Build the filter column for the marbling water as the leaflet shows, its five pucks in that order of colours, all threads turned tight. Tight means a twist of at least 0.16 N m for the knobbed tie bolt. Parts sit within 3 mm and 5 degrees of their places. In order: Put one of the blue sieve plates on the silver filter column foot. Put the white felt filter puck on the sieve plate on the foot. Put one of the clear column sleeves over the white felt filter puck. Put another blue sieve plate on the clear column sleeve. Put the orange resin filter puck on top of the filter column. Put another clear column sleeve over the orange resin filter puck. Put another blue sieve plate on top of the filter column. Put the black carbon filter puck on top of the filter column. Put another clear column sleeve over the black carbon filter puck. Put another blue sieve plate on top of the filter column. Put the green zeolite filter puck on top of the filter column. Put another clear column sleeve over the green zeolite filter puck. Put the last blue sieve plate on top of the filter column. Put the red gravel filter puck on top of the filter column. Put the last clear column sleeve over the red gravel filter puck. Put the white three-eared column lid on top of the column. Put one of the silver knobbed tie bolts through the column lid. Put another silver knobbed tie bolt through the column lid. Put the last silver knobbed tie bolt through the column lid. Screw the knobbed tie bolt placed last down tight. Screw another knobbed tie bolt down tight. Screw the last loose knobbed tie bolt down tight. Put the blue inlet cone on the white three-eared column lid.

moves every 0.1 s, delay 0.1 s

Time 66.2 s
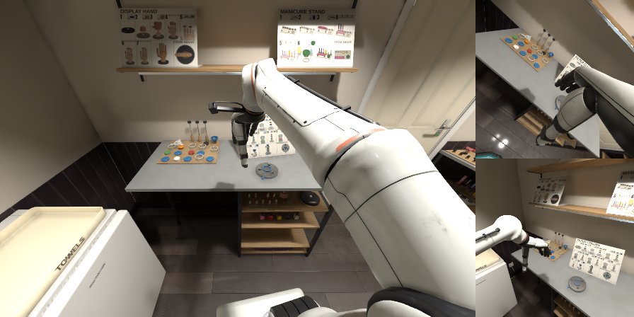C536 R503581377500600500484500599136t521485675i530648677m506649678r482650673l460647646e537537247

hold
R501499500i499500500m500497500
Ri497500500m500473498r500485502l500497502
Ri494500500m501438479r501441491l502469509
R500500499i493500499m502425446r502417458l509424494
Rm503448440r503433425l510416454
Rm502479460r502472437l506449436
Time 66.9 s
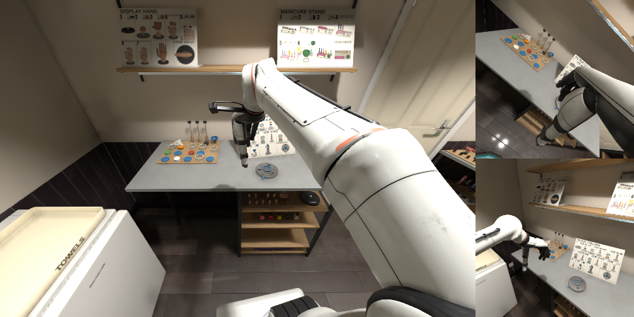C536 R503581377500600500484500599103t521484675i523645677m507572637r484571644l467584648e537537247

Rm501496485r501495469l501488453
Rm500499491r501500493l500501483
Rr501500497l500502494
Rl501501496 B502502500
Rl501500497 B507506500
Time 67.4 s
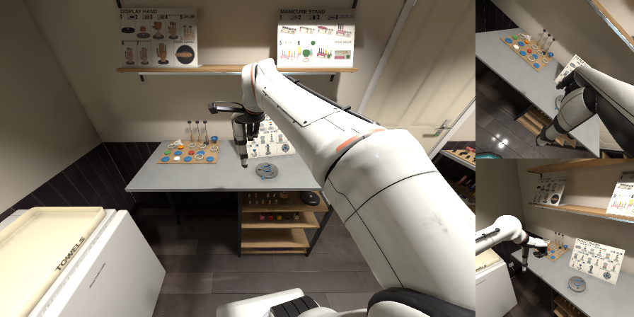C536 R503581377500600500484500599097t521484675i522643678m509562606r486557595l469555588e537537247

Rl501500498 B514512500
B521519500
B528525499
B533530499
B538534499
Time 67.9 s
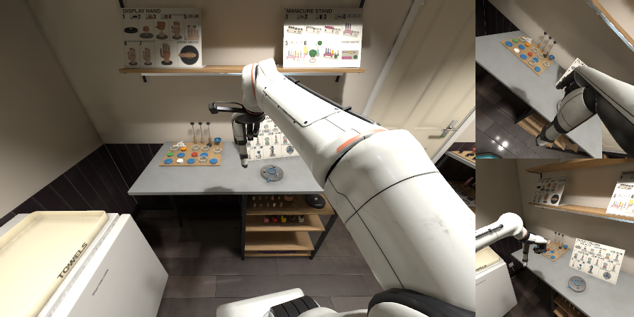C536 R503581377499600500484500599097t521484675i522643678m509562606r486557594l470556585e535537248

B543539499
B547542499
B549544500
B551546500
B551546499
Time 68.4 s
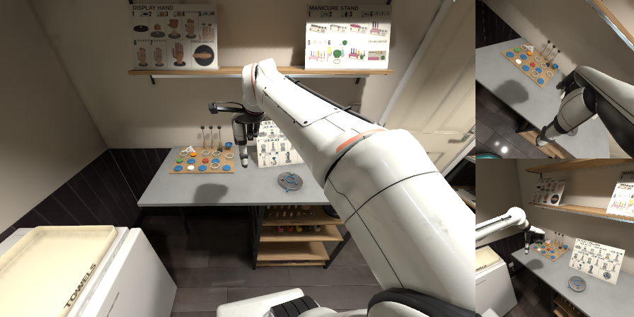C536 R503581377499600500484500599097t521484675i522643678m509562606r486557594l470556585e534537249

B551546499
B551545499
B548543499
B544540499
B541537499
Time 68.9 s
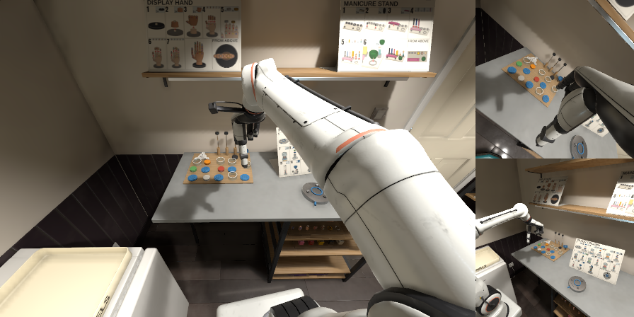C536 R503581377500600500484500599097t521484675i522643678m509562606r486557594l470556585e537537247

B536532500
B530527500
B523521499
B517515499
B510509500
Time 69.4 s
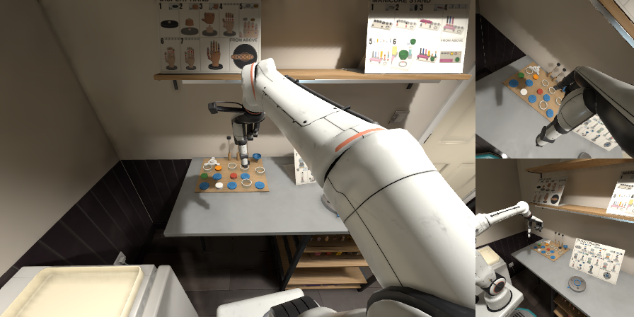C536 R503581377500600499484501599097t521484675i522643678m509562606r486557594l470556585e538537247

hold
hold
hold
hold
R505507504t500501500i500501500
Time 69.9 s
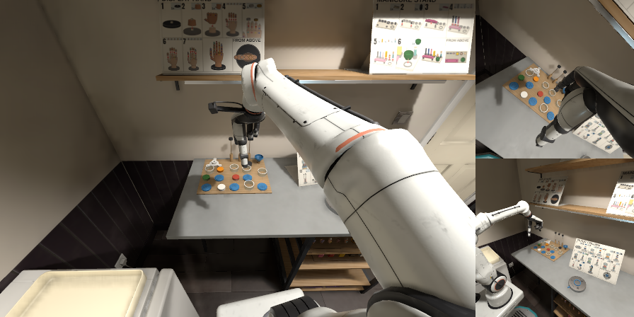C536 R503581377500600500484500599097t521484675i522643678m509562606r486557594l470556585e537537247

R511516510501501500500t500506501i500495500
R518531516501502500500t500511501i500490500
R523544520501502500500t500515501i500488500
R525552522501502500500t500513501i500489500
R526553523501503500500t500512500i500488500
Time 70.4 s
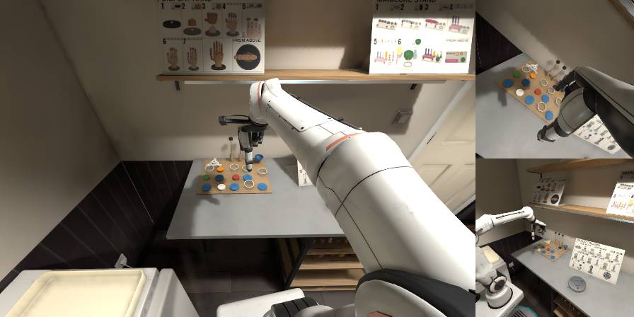C536 R511597385500600500486500599076t522499677i522631678m509562606r486557594l470556585e535536251

R526554523501503500500t500512500i500489500
R526554523502503500500t500510500i500489500
R526554523t500510500i500489494
R526554523502502500500t500509498i500488487
R525551521502503499500t500509494i500494491
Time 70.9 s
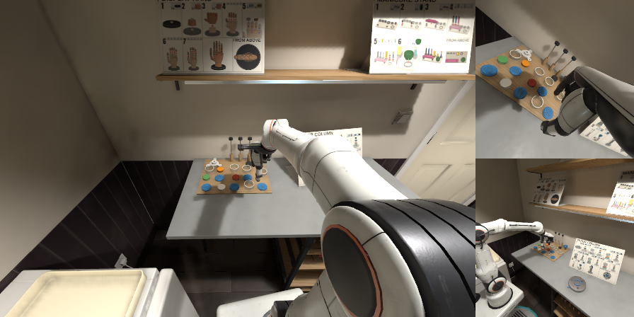C536 R525626398499600500490499600049t522516677i522610674m509562606r486557594l470556585e534536267

R523548519502503499500t500509488i500496491
R516537514t501509491i500499500m500500499
R510526508502502500500t501511503i501489497m500500496r499501497l500500497
R505514503t500499501i500499497m500500499r499500500l500500499
R502505500t499501494i499501500m500500501
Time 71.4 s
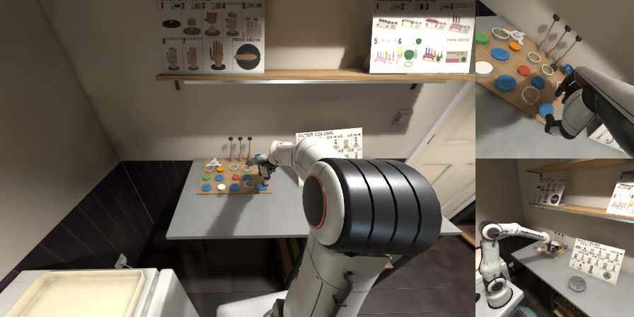C536 R534646406499600502494498600027t523532670i522599664m509562603r486557592l470556583e535538279

R501500499501500499500t499508493i500496500m500500499r500500499l500500499
Rt499497496i500502498m500500501r500500501l500500501
Rt500498500i500500499r500500501
Rt501504498i501495497m500500498r500501498l501500498
Rt500499499i500501500m500501500r500501500l501500500
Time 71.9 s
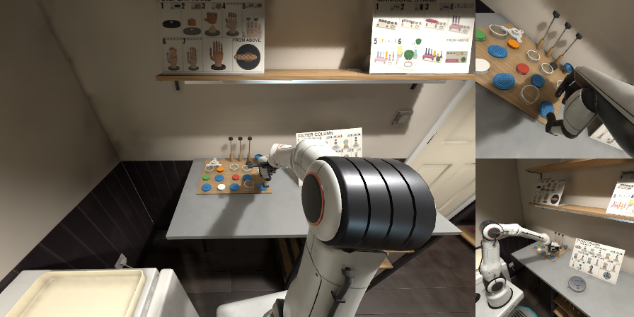C536 R534647406500600502494498600027t522532663i523599662m509562604r486557593l469556584e535538279

Rt500497497i499505499m500500501r500500501
R500499499i499506500
hold
hold
R500499499
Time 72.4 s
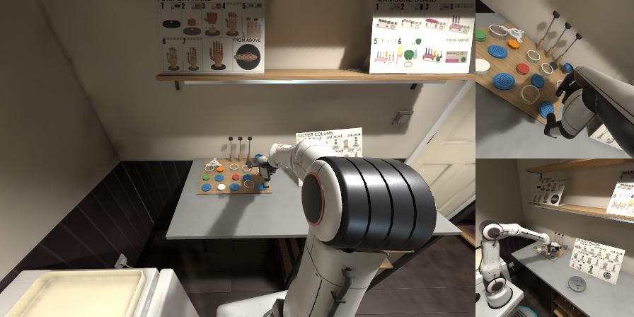C536 R534647406500600502494498600032t522530660i522604661m509562605r486557594l470555584e535538279

hold
hold
R500508501
R500518502
R500524501
R500523500
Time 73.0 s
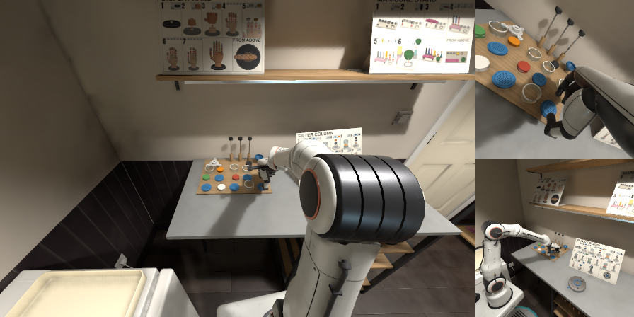C536 R534653406500600502494498600032t522529660i522604661m509562605r486557594l470555584e535538283

R500519499
R501514499
R501509499
R500504499
R500501499
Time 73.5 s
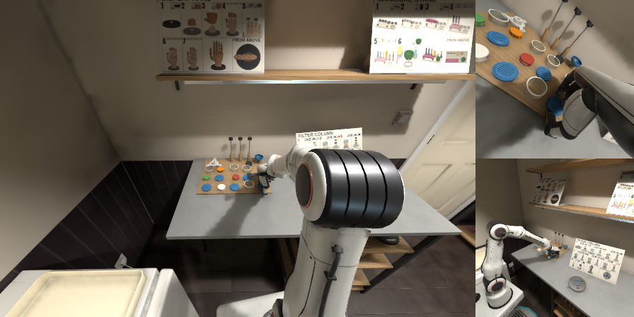C536 R534660407500600502494498600032t522530660i522604661m509562605r486557594l470555584e535539287

hold
hold
R500500499t500499501
hold
R500499499
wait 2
R500500499t501502495i501498495
Rt501505495i501495495
Rt501504496
Rt500501500i500500499
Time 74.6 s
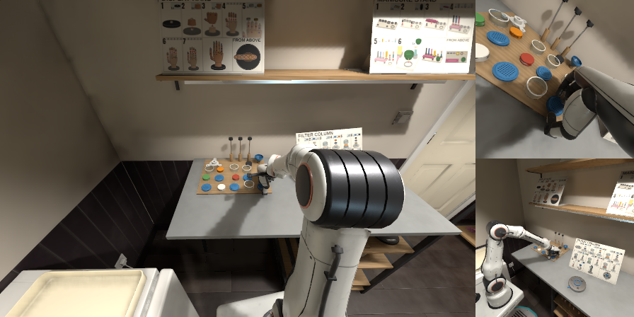C536 R534660406500600502494498600028t523532656i523601657m509562605r486557594l470555584e535539286

Rt499501502i500497499m500500499r500500499l500500499
Rt500506501i501493498m500500496r500500496l500500497
Rt501510499i502490497m500500495l501501496
R500497499m500500495r500500496l501501496
R500493499t501511495i502489496m500500495r500500496l501501496
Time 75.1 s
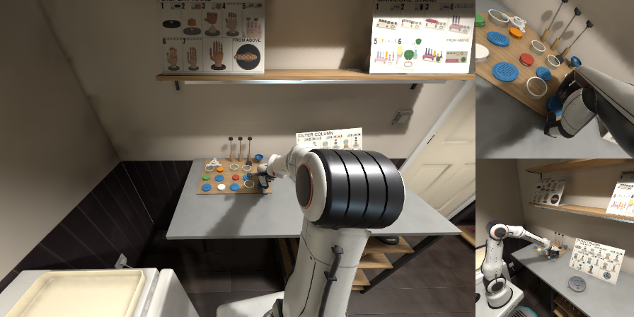C536 R534660407500600502494498600028t523532658i524600657m509562601r486557590l470556581e535539286

R500486500m501500496r500501496
R502482499m501500496r500501496l501501497
R512482496m500500496r500501496l500501497
R524485492m500500496r500501496l500501497
R536491488m500500496r500501496l500501497
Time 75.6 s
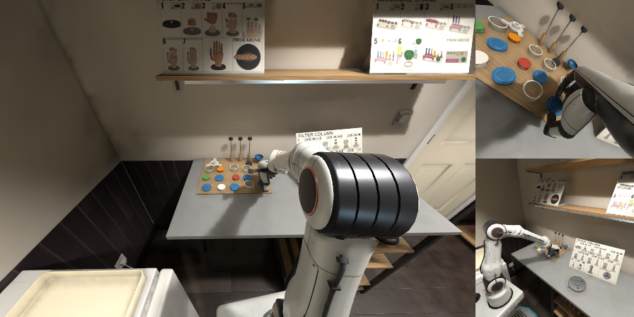C536 R537653406500600503494497600028t523532657i524600657m509562594r486558584l470558575e536538281

R546496486
R550500484m500502498r499502498l500501498
R551500484
R550500484
R551500484
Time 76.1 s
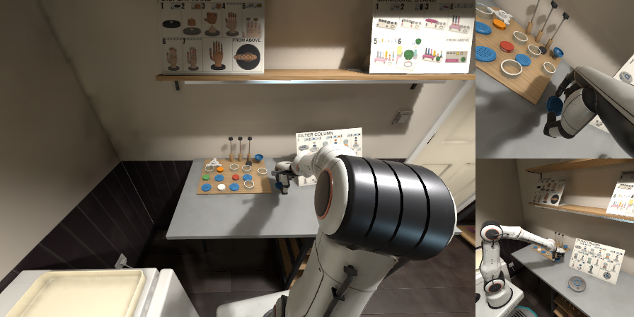C536 R562651398499600503494497600029t523532657i524600657m509564590r486560580l469559572e540538278

R551500484
R551500484
R551500484
R550499484
R549499484
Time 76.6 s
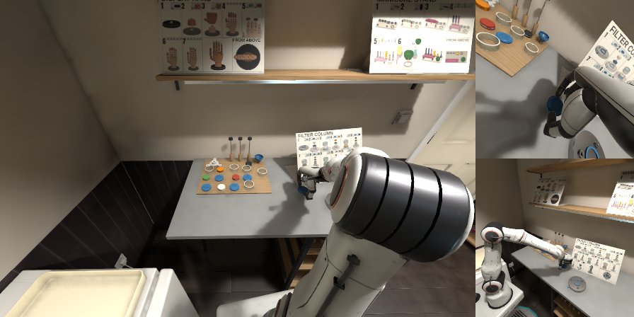C536 R589651390499600503494496600029t523532657i524600657m509564590r486560580l469559572e547539280

R550499484
R551498484
R549498485
R547499485
R545501486
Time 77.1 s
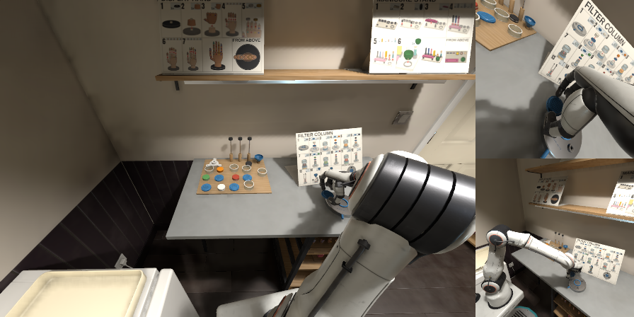C536 R616650381499600503494497600029t523532657i524600657m509564590r486560580l469559572e558542283

R534505489
R521508493
R509506497
R503502499
R500499499
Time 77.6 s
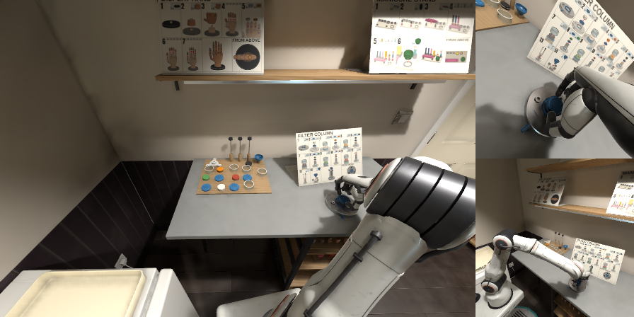C536 R630653377499600503494497600029t523532657i524600657m509564590r486560580l469559572e564545285

hold
hold
Rt501512496i501490497m500500499r500501499
hold
hold
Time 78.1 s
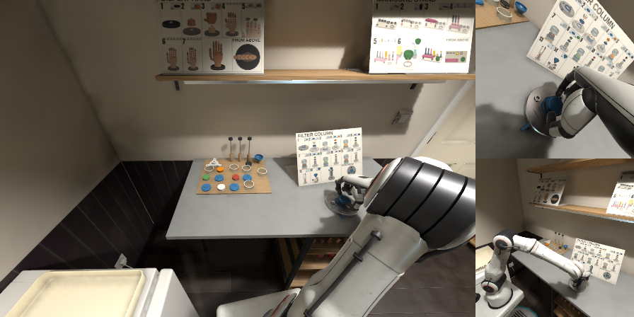C536 R630653377500600503494497600029t524532656i523601657m509564589r486561579l469559572e564545285

hold
R498499500
hold
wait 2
R498503499
R496506499
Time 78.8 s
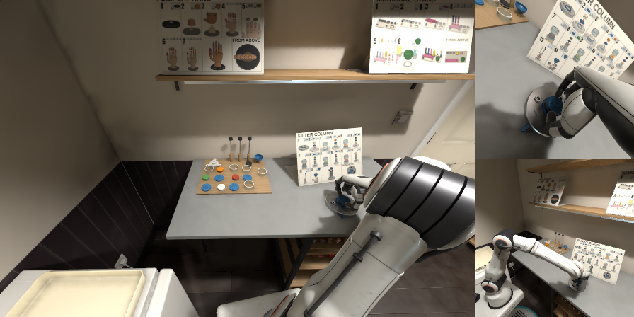C536 R629653377500600503494497600029t524532656i523601657m509564589r486561579l469559572e564545285

R496507500
R498505500
R499503499
R499502499
hold
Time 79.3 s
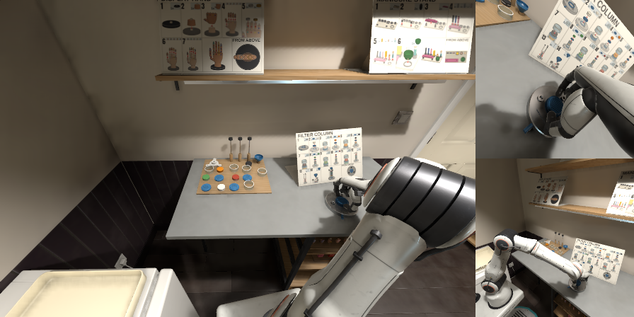C536 R628657377500600503494497600029t524532656i523601657m509564589r486561579l469559572e564545286

hold
Rt500506498i501494498
R499499499t500500501i500499500
R499498499t500499501i500501502
Rt497499502i499502504
R500497500t499497505i499503505
R500497500t497498505i499503505
R499494500t499499503
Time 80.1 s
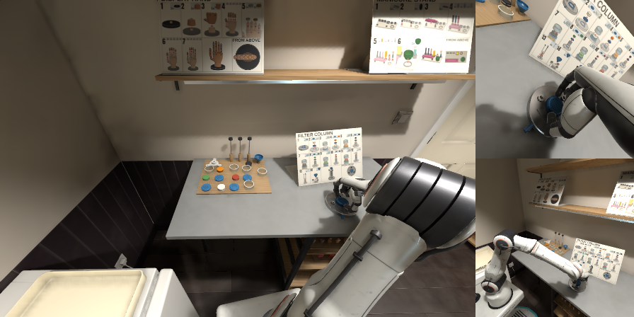C536 R629656377500600503494497600033t522530660i522604662m509564589r486561579l469559572e564545286

R499490499t499500501m500499505r500498503l500499502
R499484499t499499501m500498510r500497509l501497508
R497482500t501498501m500498512r500499507l500499506
R486485502499501500500m500500509r500499504l500499503
R473489505499503500500m500500506r500500503l501498504
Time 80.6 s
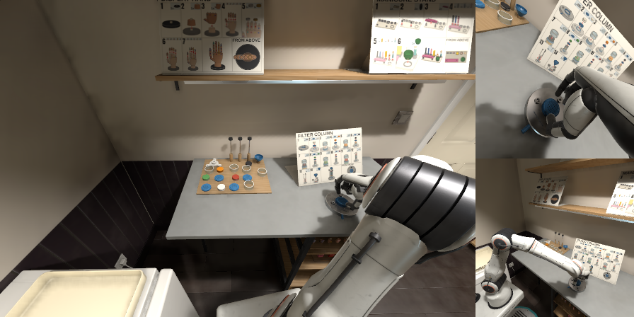C536 R627650377500600503494497600034t521528663i522605664m509561600r486558587l469557578e560543283

R457494507500504500500
R446498509500504500500r500500503l501499505
R440500510500504500500m499500501r500500503
R440500510500505500500r500500503
R440500510500505500500r500499502
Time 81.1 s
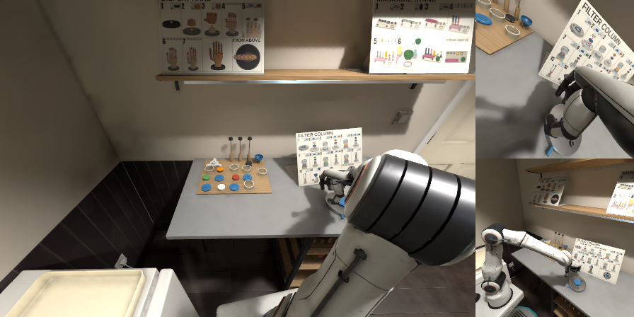C536 R598648383500600502504498600035t522527663i522605664m508561605r486558592l470555584e545538276

R441500510500504500500r500499502
R440499511500504500500
R441499510501504501500
R446499509501504501500
R450500509501504501500
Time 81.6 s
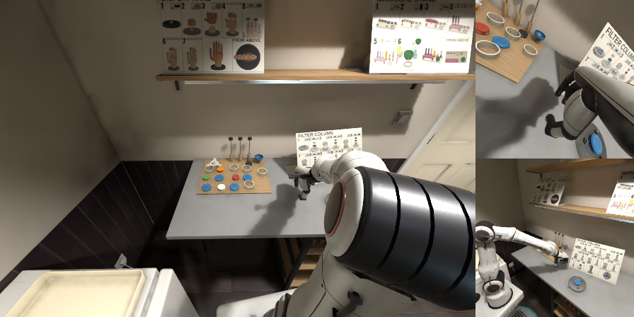C536 R568648388501600502512498599035t522527663i522605664m508561605r486557594l470555584e536536268

R452500509500504501500
R453499508500504501500
R453499508500504501500
R453500508500503501500
R453500508500503501500
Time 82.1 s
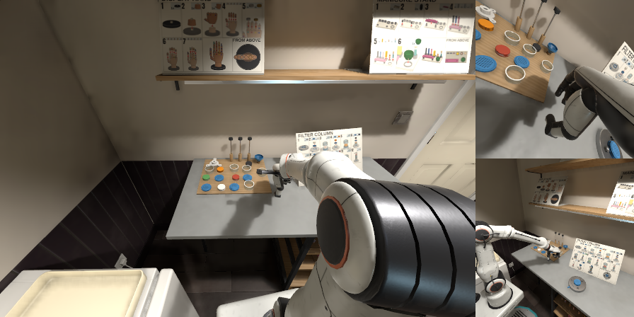C536 R545648393501600502519498598035t522527663i522605664m508561605r486557594l470555584e534536268

R451500509501504501500
R446499510501505501500
R442500510500505501500
R441500510500504501500
R441500510500504501500
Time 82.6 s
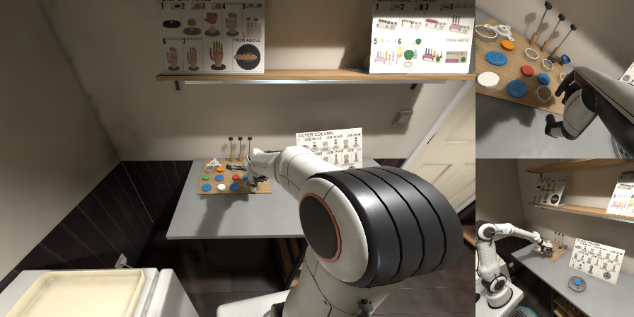C536 R512648399501600502528498596035t522527663i522605664m508561605r486557594l470555584e530537276

R442500510500504501500
R444502510500504501500
R446504510500504501500
R455506508500504501500
R469509505
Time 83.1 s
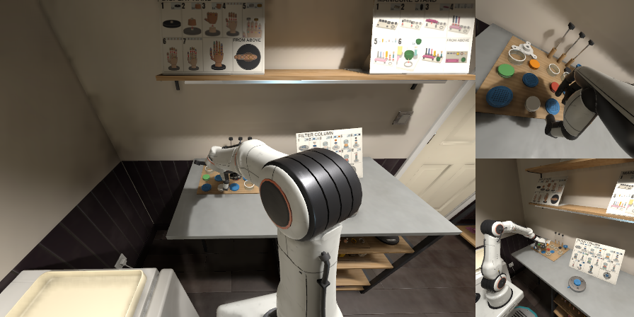C536 R485650404502600501535498594035t522527663i522605664m508561605r486557594l470555584e519541289

R484509502500501501500
R494505500
R499500500
hold
hold
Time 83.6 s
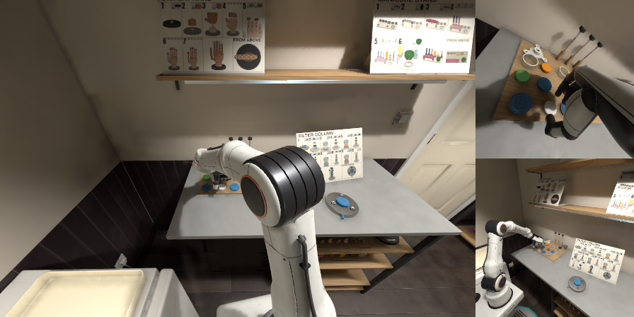C536 R478653405501600501537498593035t522527663i522605664m508561605r486557594l470555584e516543292

hold
hold
hold
R503499499
hold
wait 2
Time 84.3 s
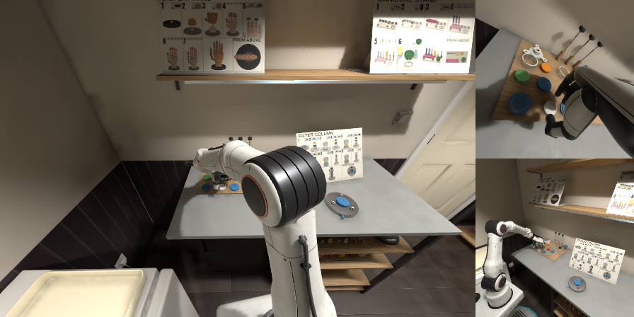C536 R479653405501600501537499593035t522527663i522605664m508561605r486557594l470555584e517543291

R501508498t500503495i500499497
R501516498t500504499i500497499m501500499r500500499
R501519498t500501497i500499496m501500500r499500500
R501514499t500502500i500497499r500500499
R501508499t501506499i501494499m500500496r500501496l501501497
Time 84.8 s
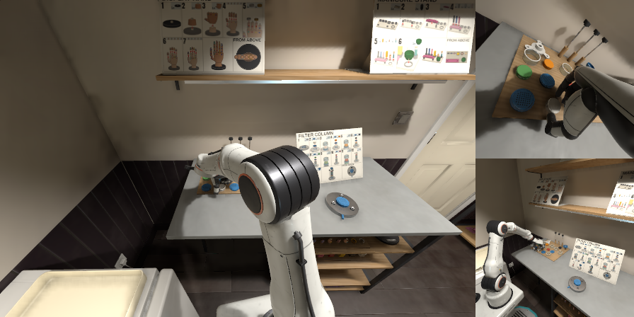C536 R479660405501600501537499593030t522530660i522603661m509561605r486557594l470555584e515544294

R501503499t500500501i500499500m499500500r500501500l501500500
Rt501502500i501498498m500500499r500500499l500500499
Rt501505499i501495497m500500496r500500496l500501497
Rt501497498i500503499m500501502r500500501l500500501
Rt500495498
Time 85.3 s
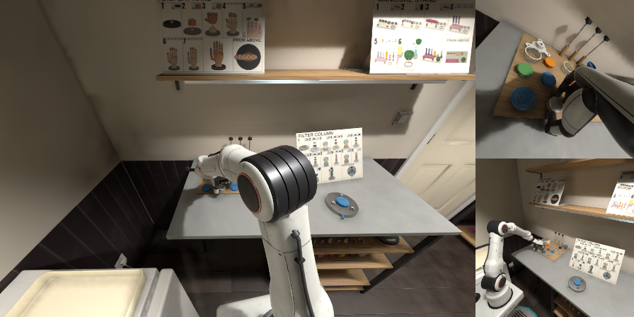C536 R479661405501600501537499593024t523535658i523598659m509562601r486557590l470556581e515544294

Rt500494499i499506501m500500504r500500503
Rt501500496i500499497r500500501
Rt501505497i501496497
Rt501506498
Ri500496500
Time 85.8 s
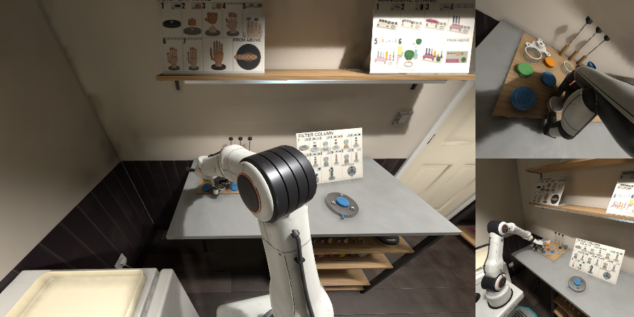C536 R479661405501600501537498593025t524534654i524599656m509562605r486557593l470555584e515544294

Ri500495500
Rt500503500i500495500
Rt500502499i500499499
Rt500505498i500498498m500500497r500500498l500501498
Rt501507498i501495497m500499495r500500496l501501496
